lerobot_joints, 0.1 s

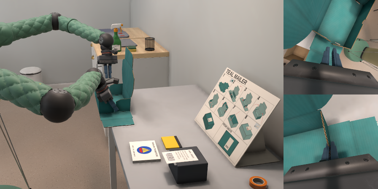R joints 79 45 -93 119 -132 78 -100, 748 -131 26, 50 -1 -87, -1 -100 0, 3. L joints 96 49 -101 108 105 -66 -22, 749 152 113, -3 -35 -94, -97 -22 11, 9. Torso joints 592. Base. Camera 533 -1685 700, 21 91 -36, 97 -22 0
{"right_j1.pos": 79.3, "right_j2.pos": 45.1, "right_j3.pos": -92.6, "right_j4.pos": 119.5, "right_j5.pos": -131.7, "right_j6.pos": 78.4, "right_j7.pos": -99.9, "right_grip.pos": 2, "left_j1.pos": 96.5, "left_j2.pos": 49.0, "left_j3.pos": -101.3, "left_j4.pos": 107.8, "left_j5.pos": 104.7, "left_j6.pos": -66.0, "left_j7.pos": -21.7, "left_grip.pos": 8, "t1.pos": 592.4, "forward.pos": 0.0, "left.pos": 0.0, "turn_left.pos": 0.0}

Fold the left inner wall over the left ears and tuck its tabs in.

{"right_j1.pos": 80.0, "right_j2.pos": 45.1, "right_j3.pos": -93.3, "right_j4.pos": 119.4, "right_j5.pos": -131.4, "right_j6.pos": 78.1, "right_j7.pos": -99.6, "right_grip.pos": 0, "left_j1.pos": 95.6, "left_j2.pos": 54.5, "left_j3.pos": -100.9, "left_j4.pos": 108.2, "left_j5.pos": 110.2, "left_j6.pos": -63.1, "left_j7.pos": -12.5, "left_grip.pos": 0, "t1.pos": 591.5, "forward.pos": 0.0, "left.pos": -0.1, "turn_left.pos": 0.0}
